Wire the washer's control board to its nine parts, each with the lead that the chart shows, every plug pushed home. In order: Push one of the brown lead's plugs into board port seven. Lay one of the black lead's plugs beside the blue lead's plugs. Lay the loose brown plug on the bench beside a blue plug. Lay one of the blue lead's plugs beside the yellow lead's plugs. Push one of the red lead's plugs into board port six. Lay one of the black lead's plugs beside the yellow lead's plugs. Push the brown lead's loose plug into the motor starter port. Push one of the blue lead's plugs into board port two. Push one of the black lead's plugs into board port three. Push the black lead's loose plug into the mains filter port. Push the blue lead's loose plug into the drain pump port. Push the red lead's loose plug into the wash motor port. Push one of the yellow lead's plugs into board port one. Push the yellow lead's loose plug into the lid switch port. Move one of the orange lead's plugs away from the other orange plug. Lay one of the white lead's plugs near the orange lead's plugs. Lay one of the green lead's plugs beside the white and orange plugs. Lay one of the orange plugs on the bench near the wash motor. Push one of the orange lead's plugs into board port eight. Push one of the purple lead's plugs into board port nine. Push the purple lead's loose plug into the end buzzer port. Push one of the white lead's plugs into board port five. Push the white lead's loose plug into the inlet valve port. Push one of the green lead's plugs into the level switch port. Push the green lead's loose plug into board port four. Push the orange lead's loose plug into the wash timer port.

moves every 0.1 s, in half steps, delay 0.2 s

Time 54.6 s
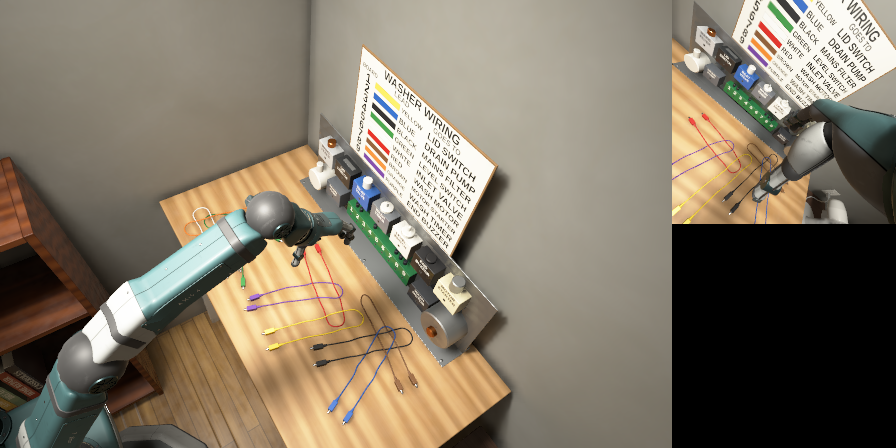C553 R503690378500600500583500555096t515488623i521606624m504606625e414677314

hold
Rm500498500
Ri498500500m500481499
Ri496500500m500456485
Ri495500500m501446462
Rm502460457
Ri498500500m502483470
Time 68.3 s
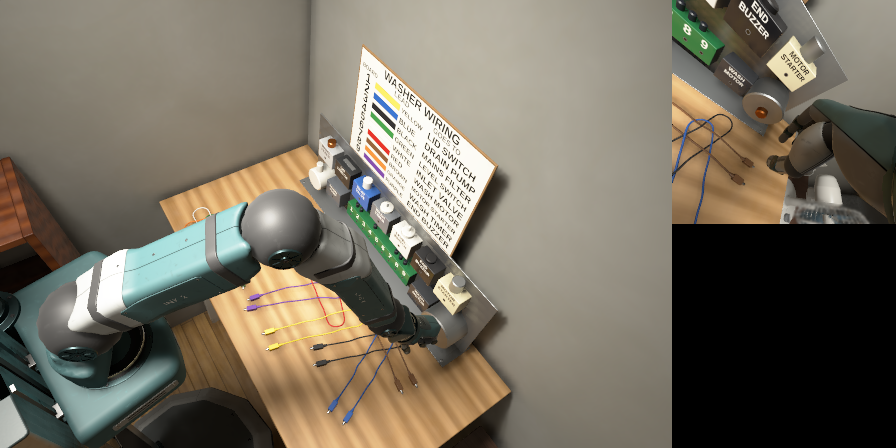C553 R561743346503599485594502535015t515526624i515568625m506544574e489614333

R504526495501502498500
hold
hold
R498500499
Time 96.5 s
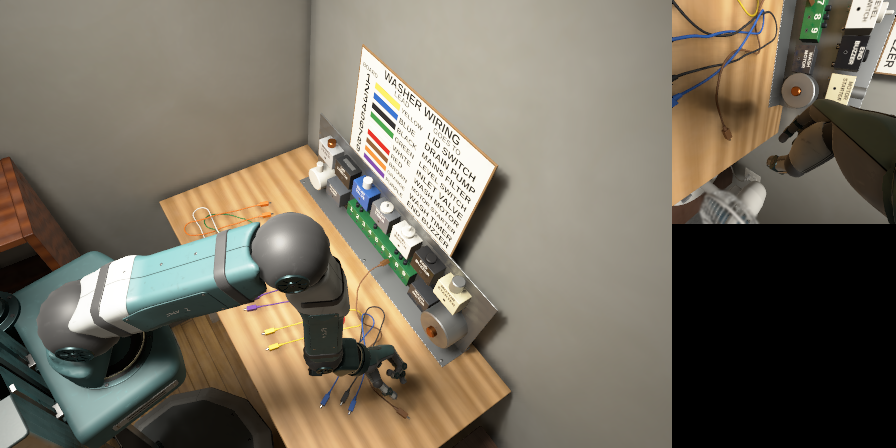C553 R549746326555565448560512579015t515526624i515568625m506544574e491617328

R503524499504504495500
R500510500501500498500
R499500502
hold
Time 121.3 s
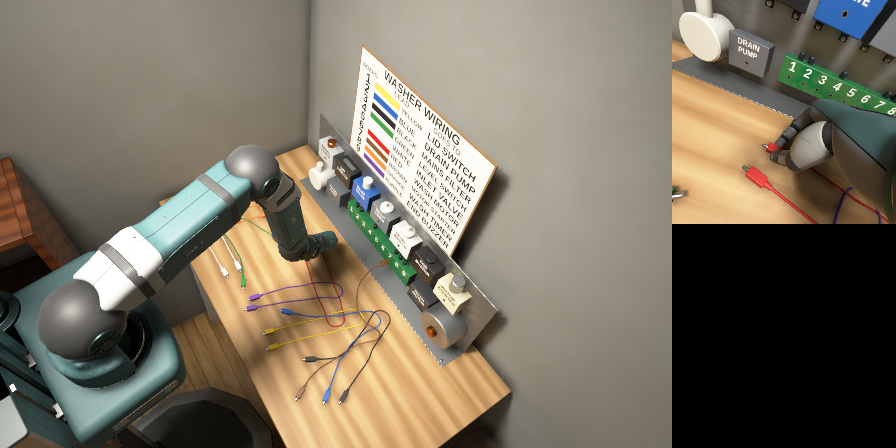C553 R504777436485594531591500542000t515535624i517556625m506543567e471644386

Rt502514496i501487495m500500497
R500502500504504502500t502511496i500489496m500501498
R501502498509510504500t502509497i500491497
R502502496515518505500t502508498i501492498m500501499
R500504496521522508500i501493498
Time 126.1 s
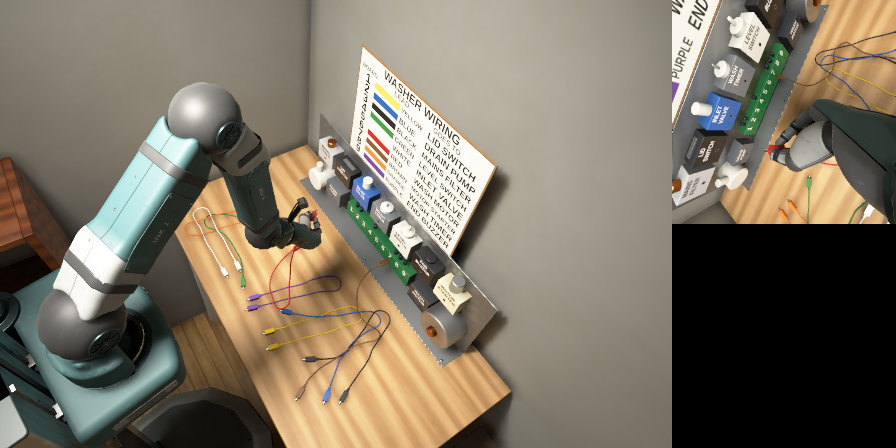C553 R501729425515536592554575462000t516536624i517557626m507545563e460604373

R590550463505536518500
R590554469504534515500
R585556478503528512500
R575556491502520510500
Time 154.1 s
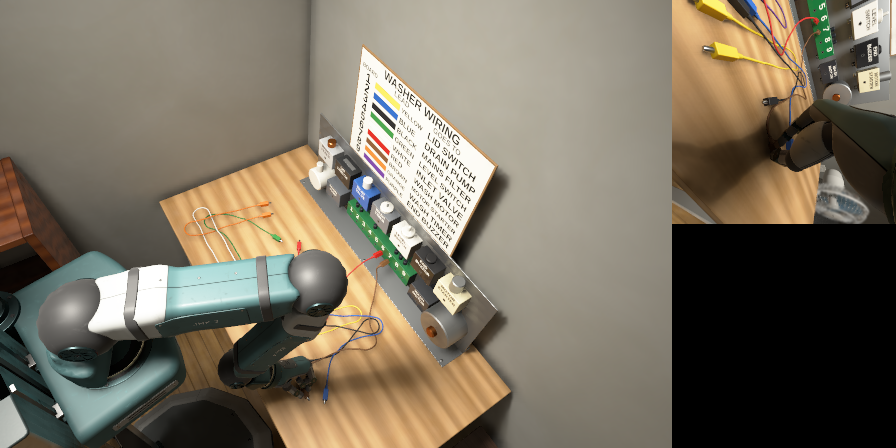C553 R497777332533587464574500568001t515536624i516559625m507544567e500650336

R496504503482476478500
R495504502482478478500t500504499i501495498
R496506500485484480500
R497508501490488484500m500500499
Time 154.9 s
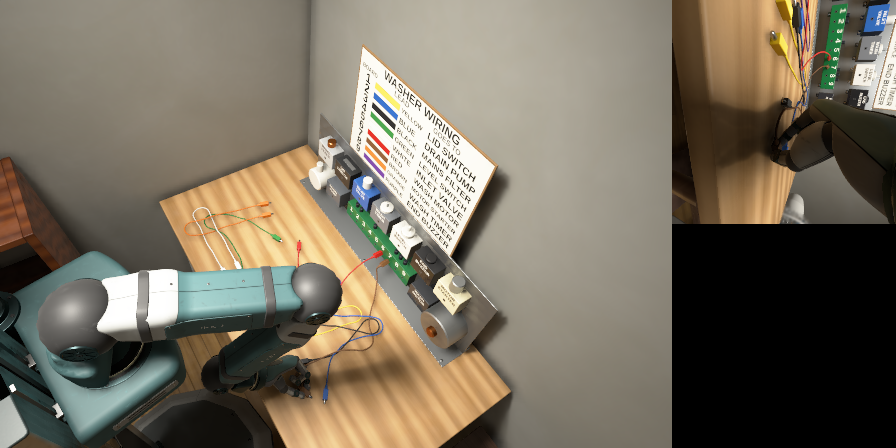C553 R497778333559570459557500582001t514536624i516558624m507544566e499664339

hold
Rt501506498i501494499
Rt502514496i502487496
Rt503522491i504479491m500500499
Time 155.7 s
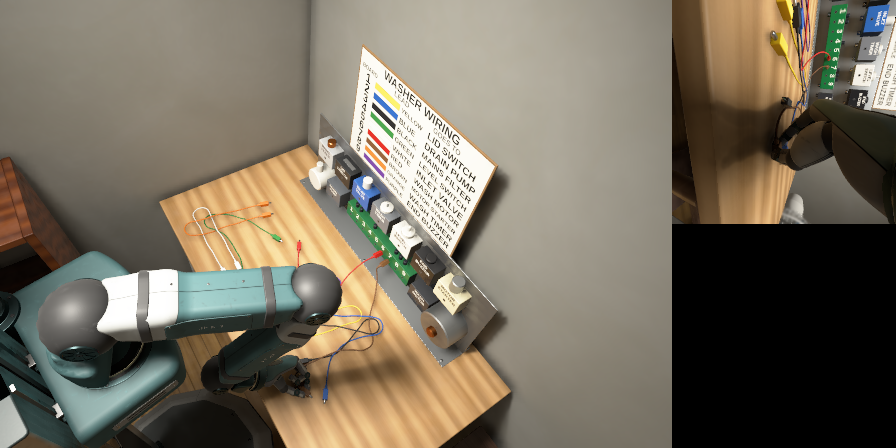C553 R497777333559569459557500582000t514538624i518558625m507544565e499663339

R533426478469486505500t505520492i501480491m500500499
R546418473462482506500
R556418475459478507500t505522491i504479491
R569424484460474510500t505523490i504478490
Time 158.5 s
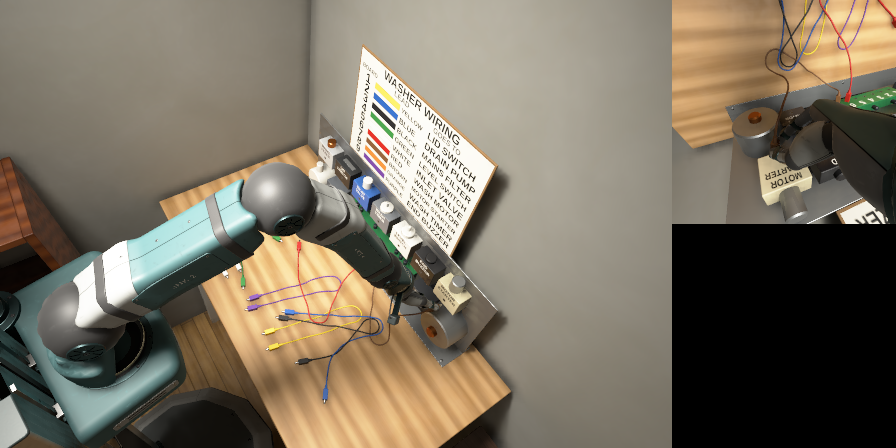C553 R570735370590542487470581551000t518538624i519558625m507545563e486615348

hold
hold
R499498502496496503500
R501498503493492506500
R501498503492492507500
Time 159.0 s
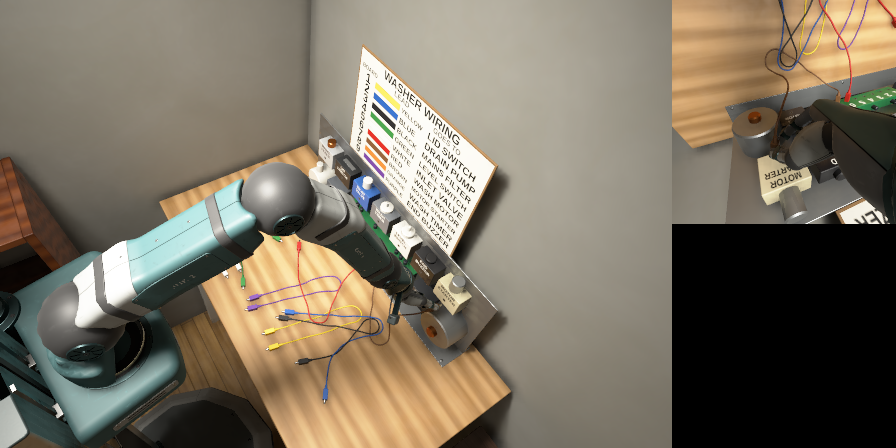C553 R570734370590542487469581550000t518538624i519558625m507545563e486615348

R501498503494494508500
R503498504
R504498502
R505500503
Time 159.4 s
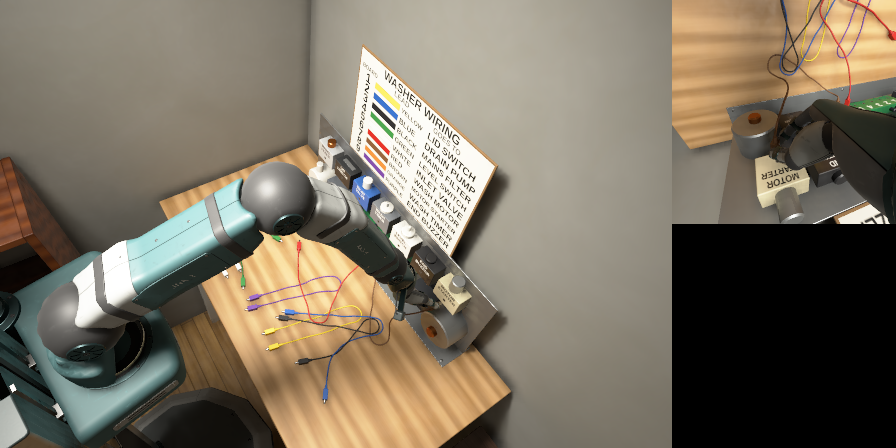C553 R570734371588546489463582545000t518538624i519558625m507545563e486615348

R507500503
R507500503500498500500t506524490i501476489
R507498503
R507498503
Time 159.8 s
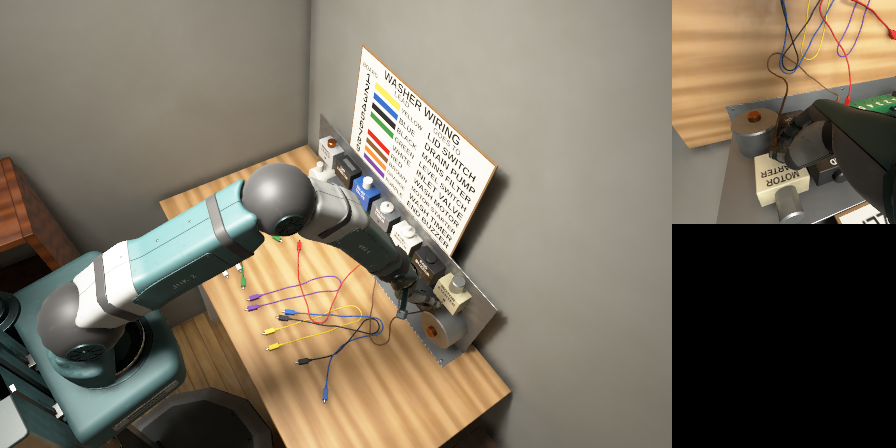C553 R572734372588546489463582544000t519537624i519558625m507545563e486616348

R509500504
R511500505t500524490i503477490
R511498505
R513498506t496522490i504476489
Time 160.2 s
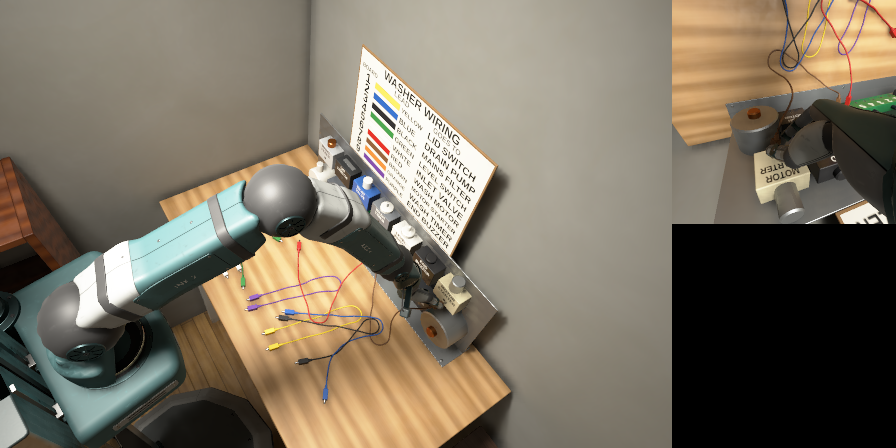C553 R573734372588546490463582544000t524538624i517558625m507545563e487617349

R514500507t494521491
R514500507
R514500507t492518492i505475488
Rt492521491i505475489
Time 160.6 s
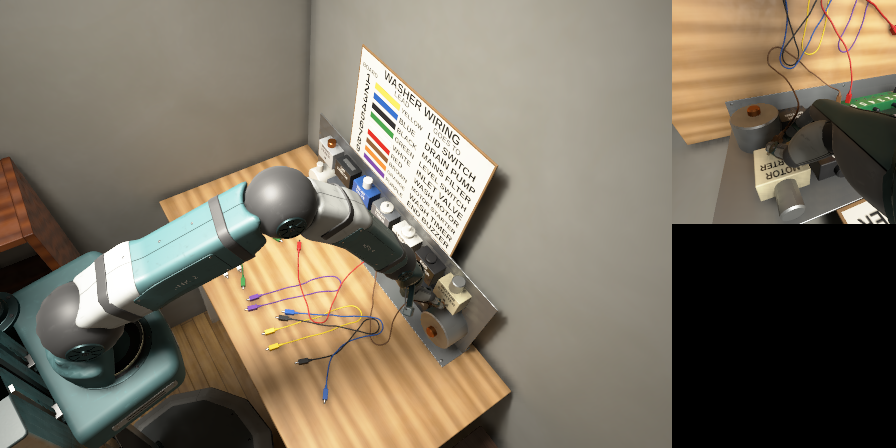C553 R575734373588546489462581544000t527541623i516559625m507545563e487618349

hold
R510500507
hold
R508500506
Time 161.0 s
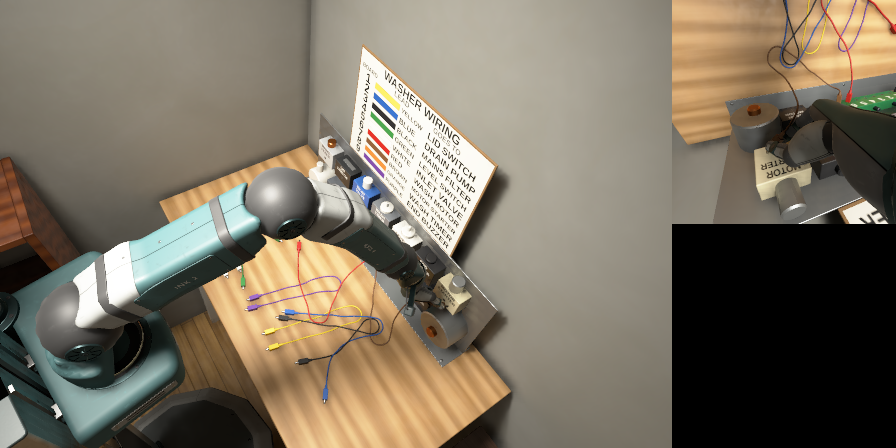C553 R575734373588547489462581544000t528542622i516559625m507545563e487618349

R496500498
R483500490501500498500
R470498484
R461492479
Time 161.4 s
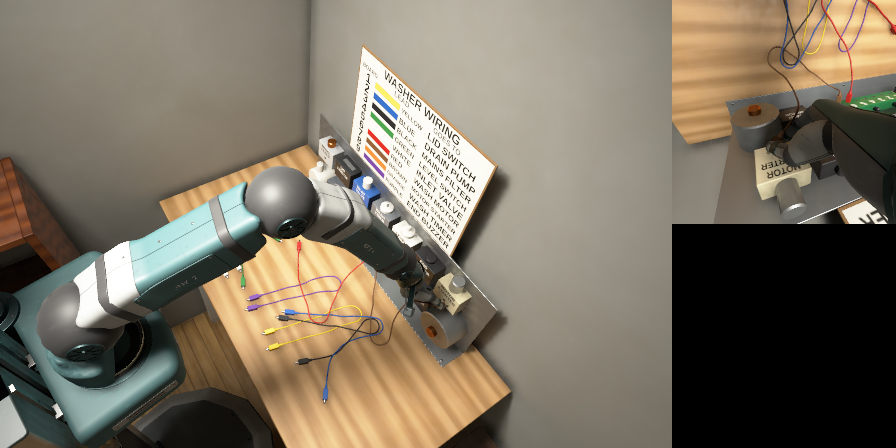C553 R574734372588546489463582544000t526542623i516559625m507545563e487618349

R454480472500502500500
R445474466502504501500
R436472457507512499500
R432480452514524498500
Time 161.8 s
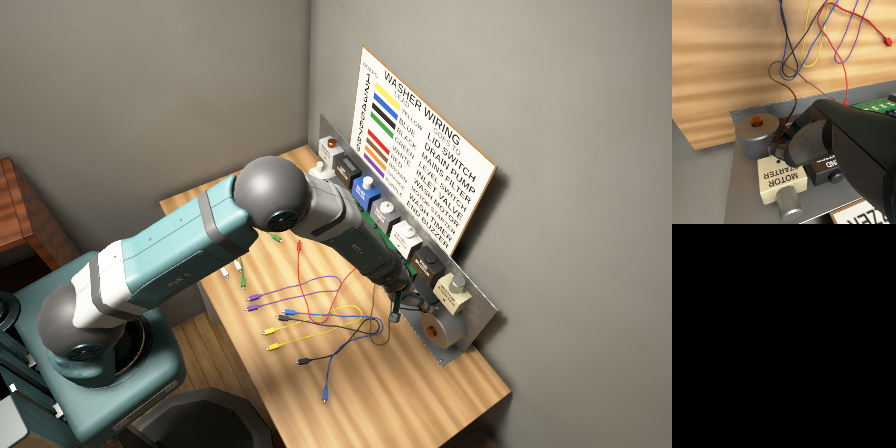C553 R564730367588546488464582545000t524541623i516559625m507545563e483609346

R447508457524538496500
R471540469533548496500
R484560477539552496500
R488562479542552495500
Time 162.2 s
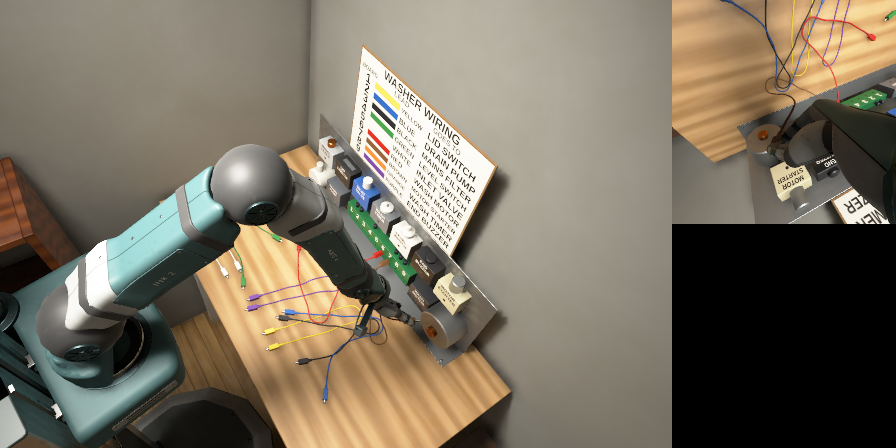C553 R553732358585547474480573565000t524541623i516559625m507545563e480605343

R486560478542552495500
R486560478544550496500
R487560481545548494500
R487558481547548493500
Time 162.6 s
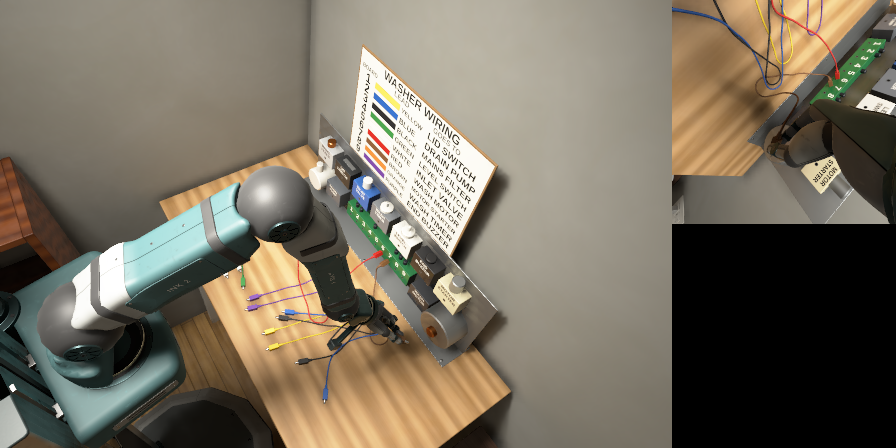C553 R550745352573555459511549586000t524541623i516559625m507545563e487615343

R488558479547548493500
R487558476546544495500
R491556478545542494500
R494554475540538495500
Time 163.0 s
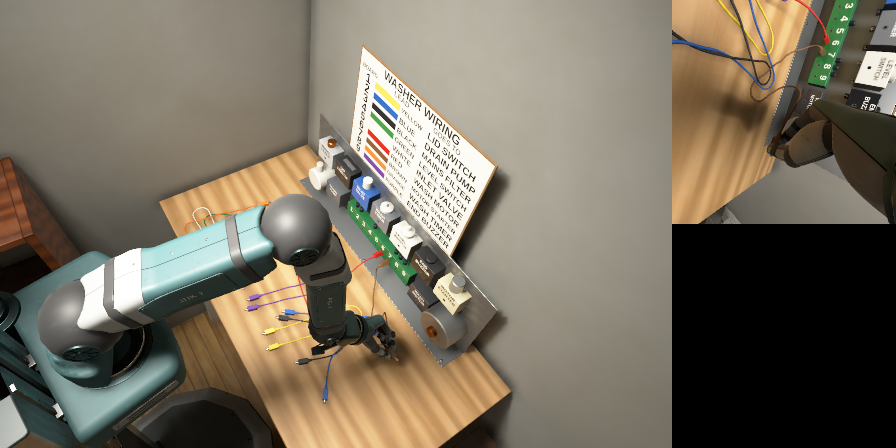C553 R547758348561567457543518588000t524540623i516559625m507545563e494627341

R504550473529528496500
R515546474517520497500
R524542473508512497500
R528538473503508499500
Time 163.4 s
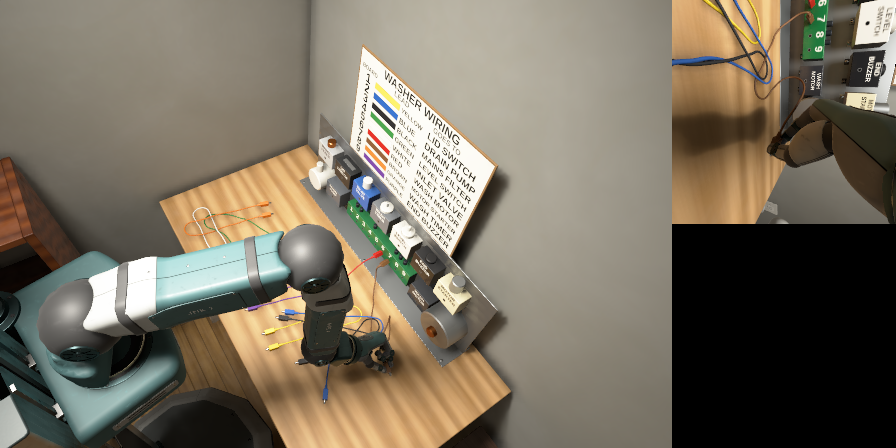C553 R547767343554574460561499579000t524540623i516559625m507545563e497637339

R530534474500506500500
R526528477500506500500
R523522480500506500500
R519516483
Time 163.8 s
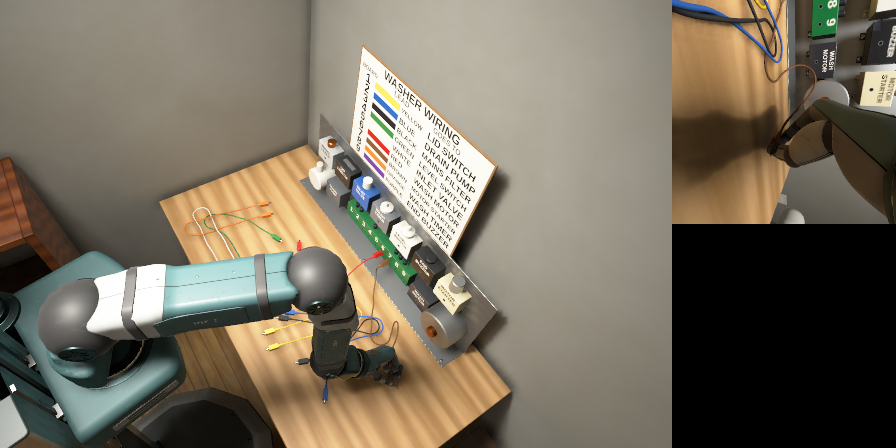C553 R553775338552575458566496575000t524540623i516559625m507545563e499646335

R510514487
R505510494t499517493i504480492
Rt501506498i501492498
Rt503499500i500500499
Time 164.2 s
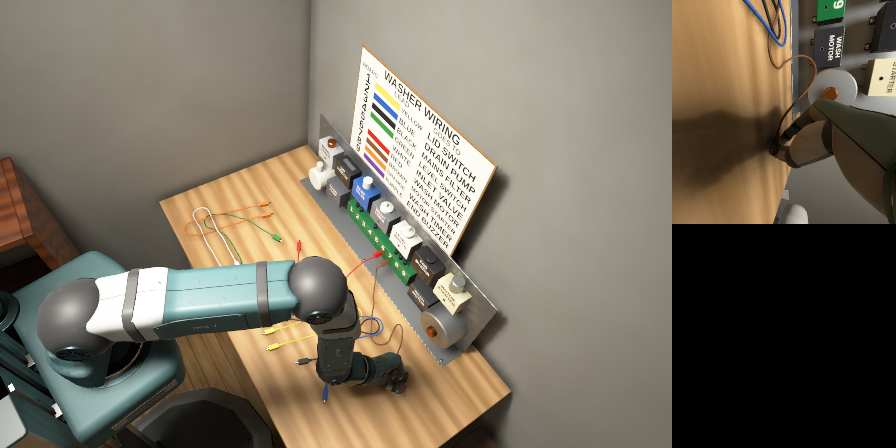C553 R556778334551575457567496574000t519541623i515561626m507545563e500649332

Rt503496500i499502499
Rt503494500i500503499
Rt500488501i500503499m500498503
Rt498486502m500498505
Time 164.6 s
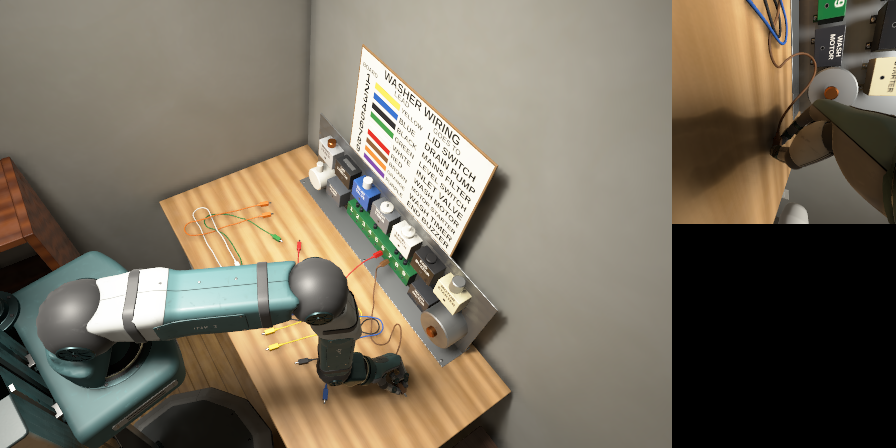C553 R556778334551574457567496574000t519540622i515565626m507545563e500650332

Rt497485502i500499500m499499507
R497500501t498484502i500501500m499500504
R496482503t499486501m500500502
R496458505500498500500t500490501i500501500m500500502
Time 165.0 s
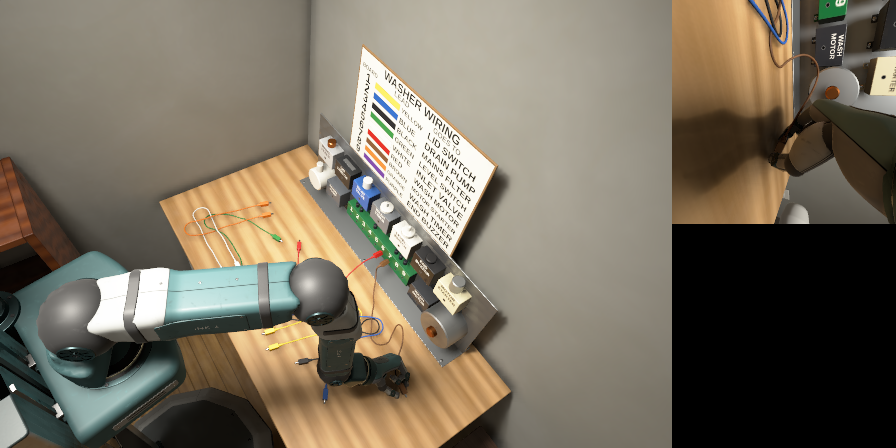C553 R556778334551575457567497574014t515526624i515567625m506543570e500650332

R489438510497496501500t500502500m500500502
R482432514495492502500t501507500m500500502
R482442514495492502500m500500502
R488456512496494500500t500504500m500500502
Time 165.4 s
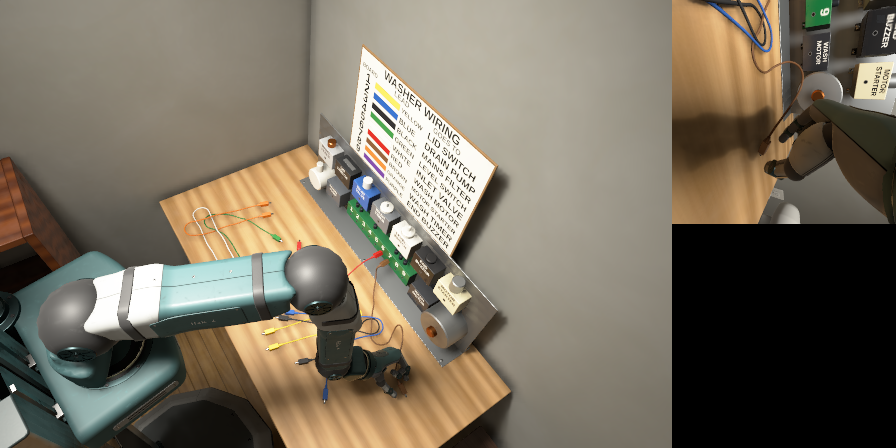C553 R554769336551574457566498575021t515520625i515568625m506543571e499642333

R493476506497496501500
Rm500501502
hold
hold
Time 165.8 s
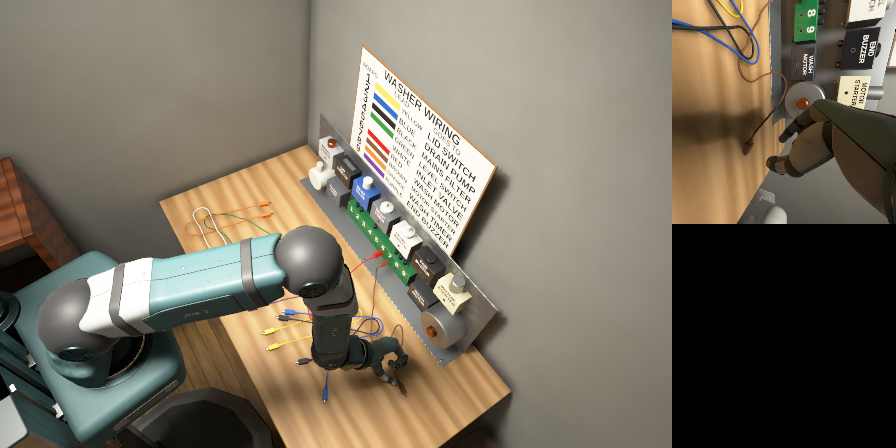C553 R552761338553573457563500578015t515525625i515568625m506543574e497632334

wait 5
R501500498
hold
hold
hold
R503500499510508502500
R508502497521518508500
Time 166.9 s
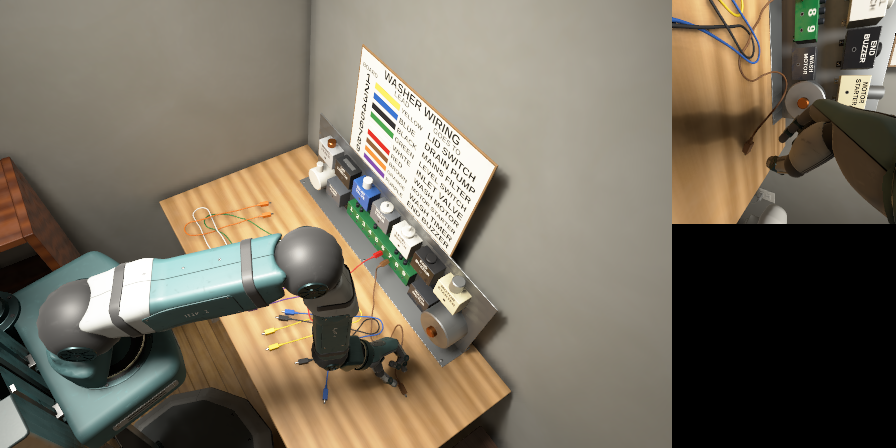C553 R552761338552573457563500578016t515525625i515568625m506543574e497632334

R511504494532528511500
R512506493540536514500
R515506492544542514500
R515506492546544515500
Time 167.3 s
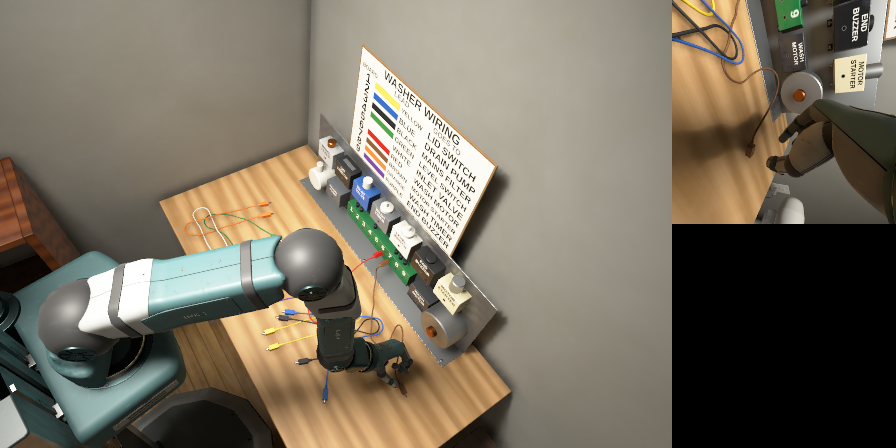C553 R554762337539585465577490563016t515525625i515568625m506543574e497632332

R514508489546546515500
R514508489544546514500
R514508489545548512500
R511510490545548512500
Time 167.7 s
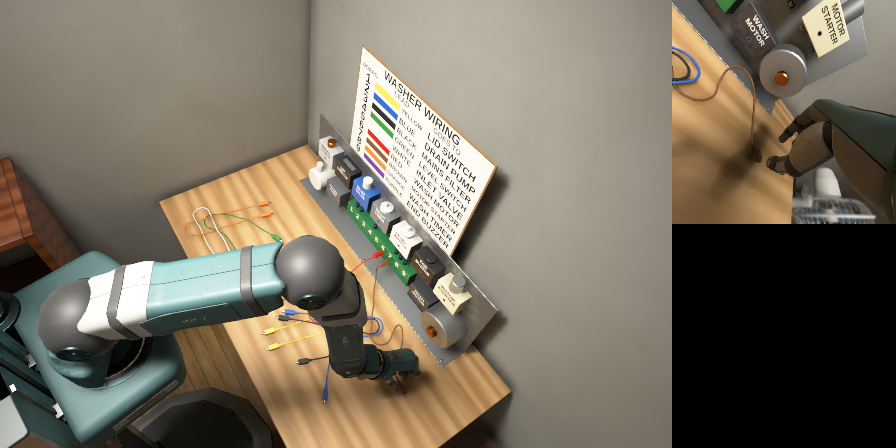C553 R556764336523596483592484535016t515525625i515568625m506543574e497632330

R512510488542548513500
R512510488542548513500
R512510488541548511500
R510514489538544509500
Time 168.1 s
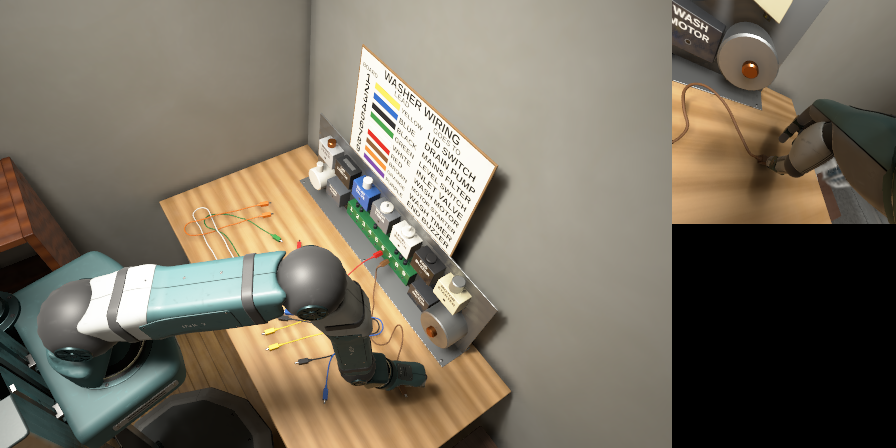C553 R558767335511599511599490491016t515525625i515568625m506543574e498634326

R508530493525532507500
R503544495515518505500
R502544496506508501500
R501532498t500506500i500496500
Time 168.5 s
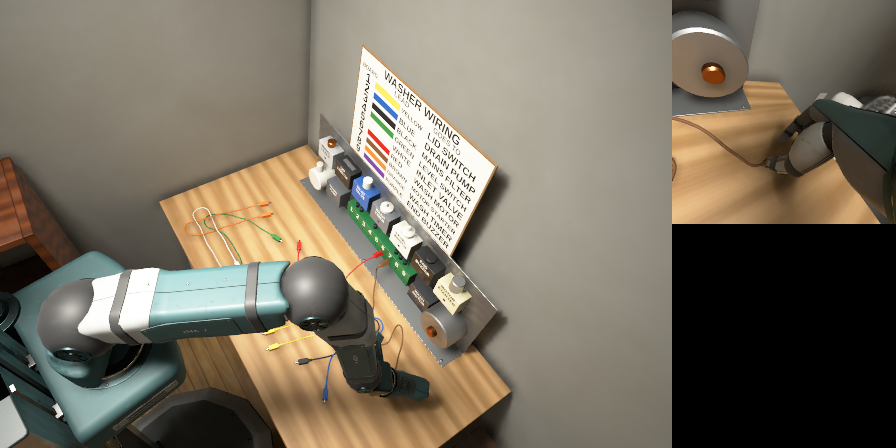C553 R560771334511596528594499467016t515525625i515568625m506543574e499637325

R501518498
R498508499500500500500i500496500
Rt498505499i500496500
Rt498505499i500496500
